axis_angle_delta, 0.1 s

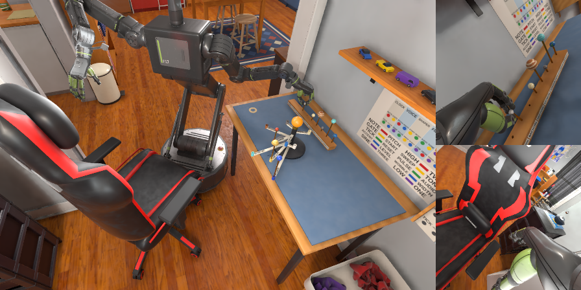R 379 -290 989, 0 0 -100, 100 0 0, 96, tips 15 -12 123, 21 106 124, 4 106 125, -13 107 122, -28 104 102. L -85 672 792, -1 21 -98, 8 -97 -21, 7, tips 15 -34 124, 24 -56 126, 6 -56 125, -10 -40 66, -22 -39 60. Base. Camera 1065 530 1604, -64 -21 -74, -30 95 -1

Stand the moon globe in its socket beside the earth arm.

right position: 0.0 0.0 0.0; rotation: -0.97 0.23 -0.02 0.1; thumb: 0.0 0.0 0.0
left position: 0.0 0.0 0.0; gripper: 0.0; thumb: 0.0 -0.8 -0.2; index: 0.0 -0.1 0.0; middle: 0.0 0.3 -0.1; ring: 0.0 0.0 -0.3; little: 0.1 0.0 -0.3
base: 0.0 0.0 0.0
